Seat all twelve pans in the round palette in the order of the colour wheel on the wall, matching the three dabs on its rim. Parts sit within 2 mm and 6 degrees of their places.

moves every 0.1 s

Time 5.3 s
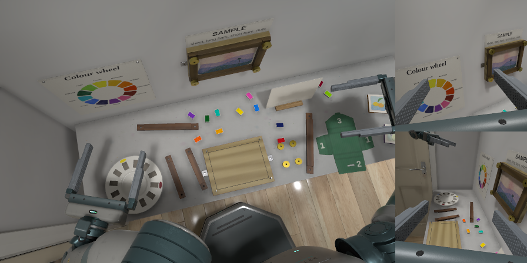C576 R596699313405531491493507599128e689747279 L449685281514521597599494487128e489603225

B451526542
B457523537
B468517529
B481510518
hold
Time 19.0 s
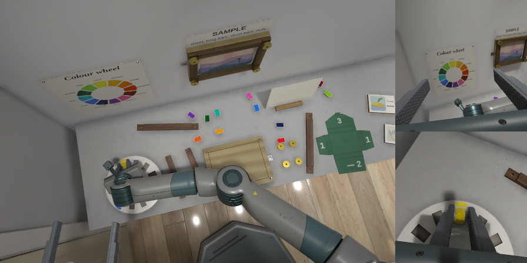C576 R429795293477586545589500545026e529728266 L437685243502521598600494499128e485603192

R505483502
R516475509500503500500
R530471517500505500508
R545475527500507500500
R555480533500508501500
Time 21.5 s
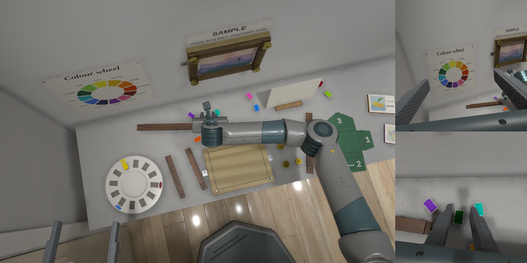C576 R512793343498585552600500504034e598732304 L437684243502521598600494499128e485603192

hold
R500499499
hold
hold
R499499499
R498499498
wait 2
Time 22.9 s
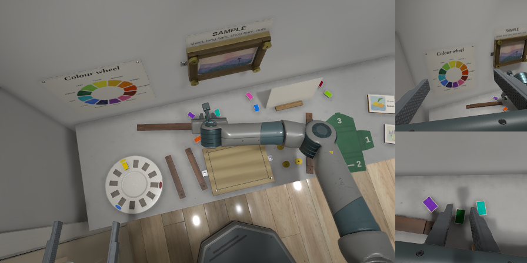C576 R512796343498585552600500504034e598733303 L437684243502521598600494499128e485603192

R500510499
R500507499
hold
hold
hold
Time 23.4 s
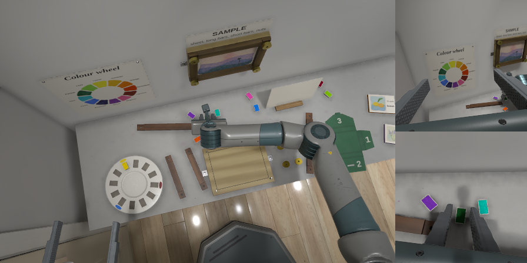C576 R511798343498585552600500504034e598735302 L437684243502521598600494499128e485603192

R501499499500500500479
hold
hold
hold
R500497499
R500490499500499500500
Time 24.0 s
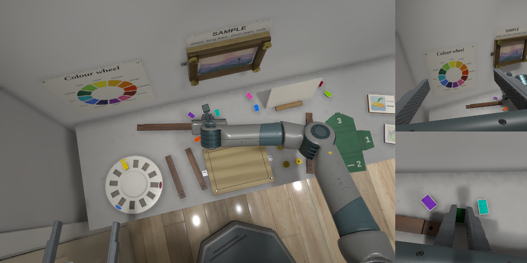C576 R512798343498585552600500504018e598735302 L437684243502521598600494499128e485603192

R497480497500497500500
R487469490500491500500
R473463480500484500500
R458467469500479500500e482484503
R447474461500476500500e474485501
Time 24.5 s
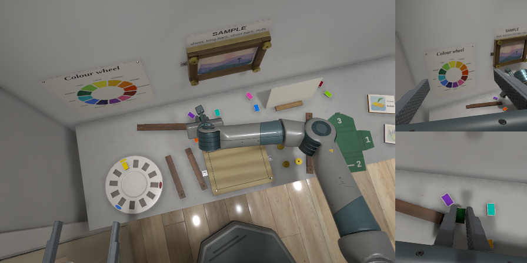C576 R503787337489585551598500521018e596730304 L437684243502521598600495499128e485603192

R441483456500475500500
R437487454500475500500
R436491452500475500500
R436493452500474501500
R436495452500474501500
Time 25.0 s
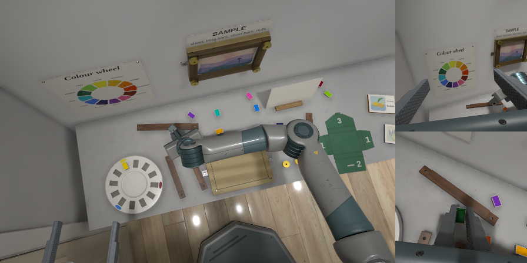C576 R478783319473586544585499553018e582727302 L437685243502521598600494499128e485603192

R436496452500474501500
R436497452500474501500
R436498451500474501500
R437499451500474501500
R437500451500475500500e454494478
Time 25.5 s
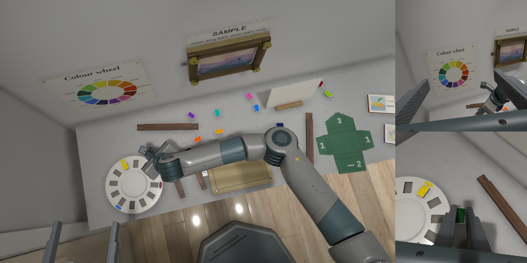C576 R452783300459586532561500579018e565727296 L437685243502521598600494499128e485603192

R437500452500475500500
R437501452500475501500
R438503452500474501500
R440506452500474501500
R446510457500474501500
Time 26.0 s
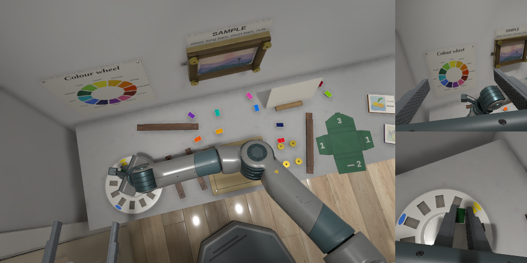C576 R427785282451586516531500595018e546724285 L437685243502521598600494499128e485603192

R454515463500475501500
R469518475500478501500
R483519485500482501500
R494513494500488501500
R499507497
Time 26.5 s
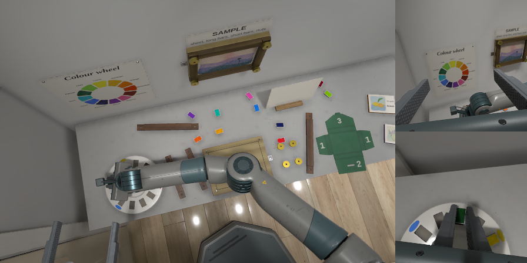C576 R417791273448585503505500600018e537726276 L437685243502521598600494499128e485603192

hold
hold
hold
hold
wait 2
R503498501
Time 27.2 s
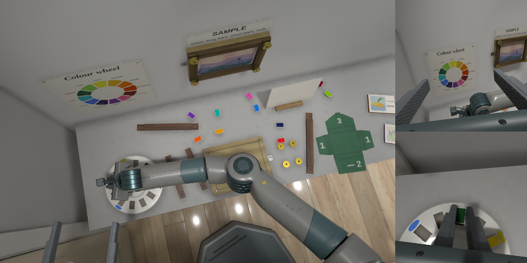C576 R417792273448585502504500600018e537727275 L437685243502521598600494499128e485603192

hold
R503498501
hold
hold
hold
R502501499
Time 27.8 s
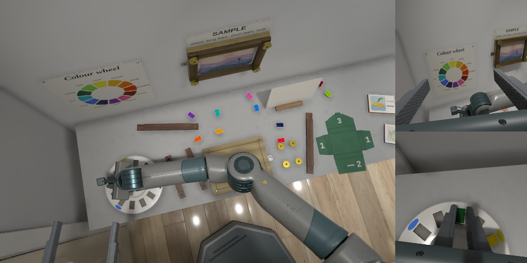C576 R417792274448585502504500600018e537727276 L437685243502521598600494499128e485603192

R502504499500501500500
R502506499
R502507499
R502506499
R502505499
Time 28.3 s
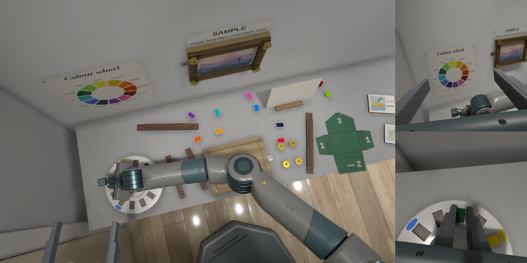C576 R417794274448585502505500600018e537728275 L437685243502521598600494499128e485603192

hold
hold
hold
hold
R501499500500500500510
R501499500500500500508
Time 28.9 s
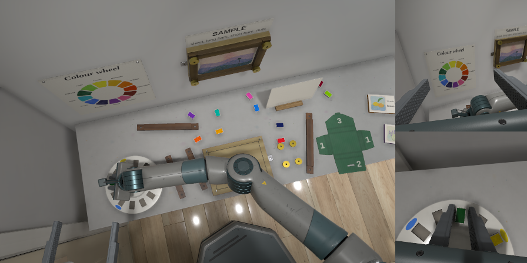C576 R417795274448585502505500600028e537729275 L437685243502521598600494499128e485603192

hold
hold
R502494500
R503487500
R510479504500504500500
R522473511500508500500
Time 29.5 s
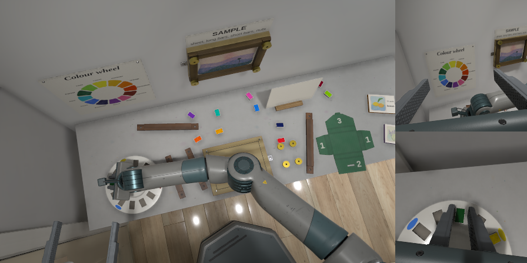C576 R418792274448586503505500600026e538727276 L436685243502521598600494499128e485603192

R537473520500513500519
R551477528500516500500
R559484533500518500500
R563489535500519500500
R565493535500519500500
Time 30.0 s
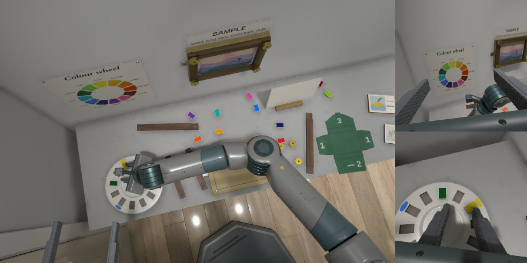C576 R436784284450585514526500597045e554725290 L437684243502521598600494499128e485603192

R565496535499519499500
R566497535499519499500
R566498536499519499500
R566499536500518499500
R565500536500518499500e550501517
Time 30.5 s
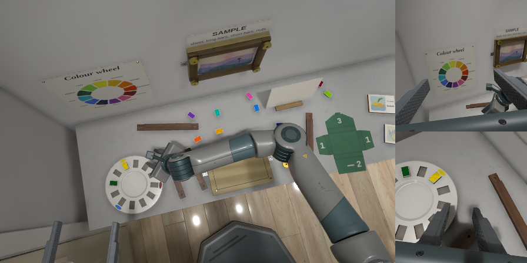C576 R461783298455586525550500587045e574727300 L437684243502521598600494499128e485603192

R565501536500518499500e550500515
R565502535500519500500e550502512
R565504534500519500500e549502510
R564506534500519500500
R559510532500519499500
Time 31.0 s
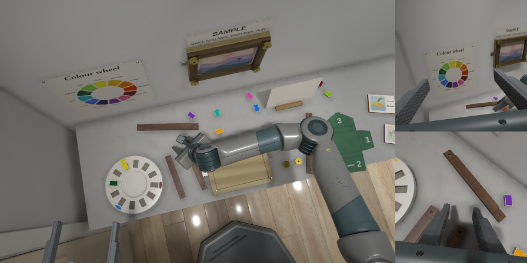C576 R487785312463586536570500572045e595728305 L437685243502521598600494499128e485603192

R551515527500519499500
R538519519500517499500
R523520512500515499500
R512516506500511500500
R505510502
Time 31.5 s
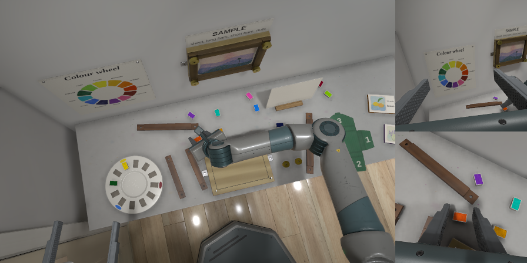C576 R501791320472586543584500554045e603732304 L437684243502521598600494499128e485603192

R502504500500503500500
hold
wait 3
R500499499
R499499498
R498499498
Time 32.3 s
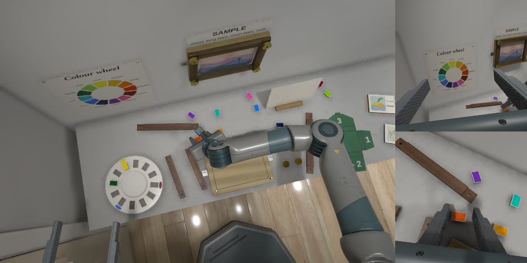C576 R501793320473586543585500552045e603733304 L437684243502521598600494499128e485603192

hold
hold
hold
hold
R501504499500501500500
R501510499
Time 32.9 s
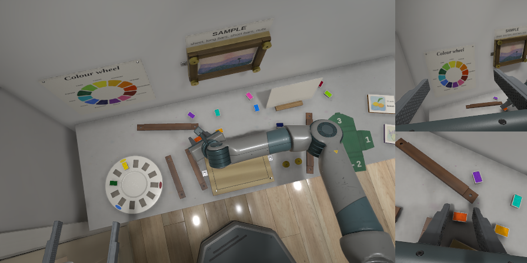C576 R501793320474586543585500552045e603733304 L437684243502521598600494499128e485603192

R501513499
R500513500
R500510500
R500507499
hold
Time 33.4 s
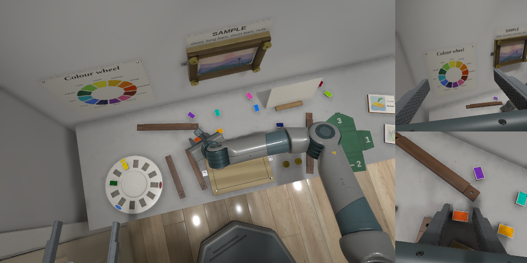C576 R501798320474586543586500551045e602736302 L437684243502521598600494499128e485603192

hold
hold
R501499499500500500480
hold
hold
hold
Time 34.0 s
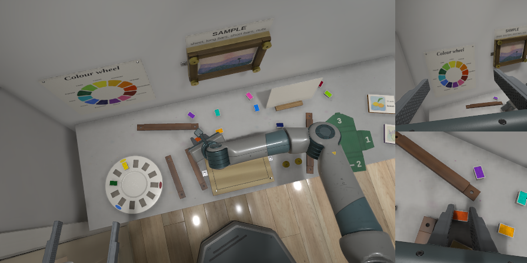C576 R501798320474586543586500551029e603736302 L437684243502521598600494499128e485603192

R500495499500500500495
R500487499
R493477496501498500500
R483468490500494500500e485483505
R468467481500491500500e473482504
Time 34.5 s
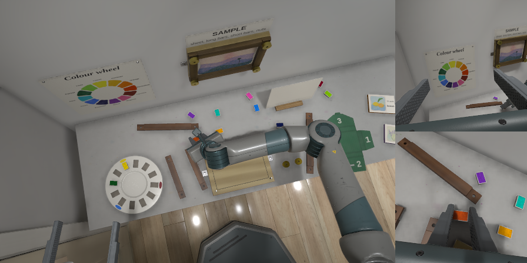C576 R498792319472586543584500554029e601733303 L437684243502521598600495499128e485603192

R455472474500489500500e461485500
R445481468500488500500e452491495
R439488465500487500500e447495491
R437492463500487500500
R437496462500486500500
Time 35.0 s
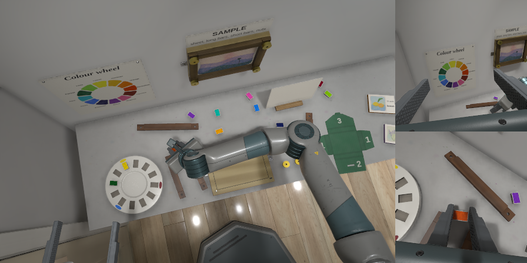C576 R476786307466587537574500567029e583729302 L437685243502521598600494499128e485603192

R437498462500486501500
R438500463500486501500
R442504466500487501500
R449508470501487501500
R462512477501488501500
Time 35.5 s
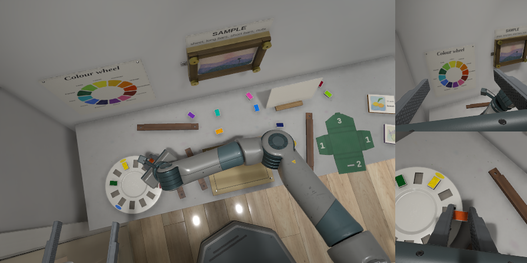C576 R453787293460586531560500580029e563729294 L437685243502521598600494499128e485603192

R476515485500490501500
R489514492500492501500
hold
hold
R500500499
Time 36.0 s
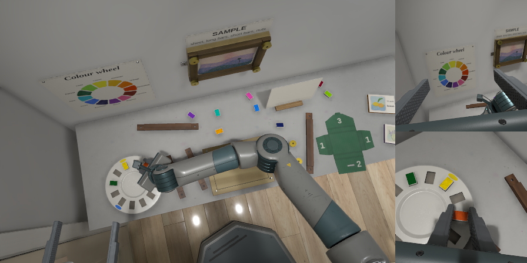C576 R448792291457586527553500585029e560732291 L437684243502521598600494499128e485603192

hold
hold
R501499499
hold
hold
R502499500
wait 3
R502501499
